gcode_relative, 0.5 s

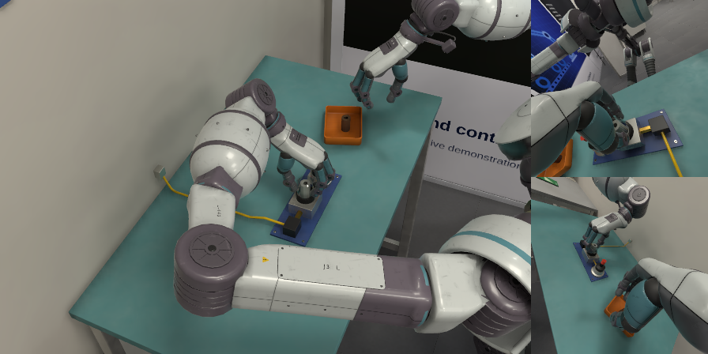R 628 -102 165, 0 0 -100, 50 86 0, 36, tips 21 30 153, 30 86 154, 5 86 154. L 599 180 82, 0 -1 -100, 81 58 -1, 30, tips 24 -34 153, 30 -84 155, 5 -84 155. Camera -91 822 1133, 54 -42 -73, -65 -75 -5

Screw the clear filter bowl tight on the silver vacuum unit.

T1 G91 G1 X0.0 Y-0.4 Z0.0 A0.0 B0.0 C0.0 S35.7
T2 G91 G1 X0.7 Y-0.3 Z0.0 A0.0 B-0.2 C-9.2 S14.1
T2 M100 (thumb) -1.7 0.3 -0.1
T2 M100 (index) 0.5 1.2 -0.3
